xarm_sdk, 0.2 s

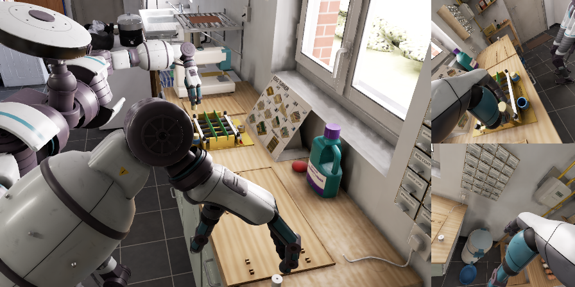R 622 -423 479, 0 0 -100, 100 0 0, 119, tips 21 -14 152, 30 130 154, 6 130 155. L 254 820 155, 2 1 -100, -58 81 0, 22, tips 21 -34 153, 30 -76 155, 6 -77 154. Base. Camera 644 -823 922, -14 84 -52, 99 17 1
right.set_servo_cartesian([621.7, -423.3, 478.6, -179.9, -0.1, 90.0])
right.set_gripper_position(850)
right.move_thumb(21.3, -13.5, 151.9)
right.move_index(29.9, 129.6, 153.6)
right.move_middle(5.8, 130.3, 154.5)
left.set_servo_cartesian([254.3, 819.8, 155.2, -179.8, 1.0, -144.4])
left.set_gripper_position(161)
left.move_thumb(21.1, -33.6, 153.2)
left.move_index(29.6, -76.4, 154.8)
left.move_middle(6.0, -76.6, 154.4)
base.move(0.0, 0.0, 0.0)

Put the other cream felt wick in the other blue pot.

right.set_servo_cartesian([621.9, -423.3, 478.2, -179.9, -0.2, 90.0])
right.move_thumb(21.3, -13.4, 152.0)
right.move_index(30.0, 129.5, 153.6)
right.move_middle(5.7, 130.2, 154.5)
left.set_servo_cartesian([249.1, 798.5, 158.1, -179.6, 0.2, -153.9])
left.set_gripper_position(56)
left.move_thumb(21.6, -43.0, 151.3)
left.move_index(29.2, -70.1, 153.0)
left.move_middle(6.2, -74.0, 153.7)
base.move(0.0, -0.1, 0.0)
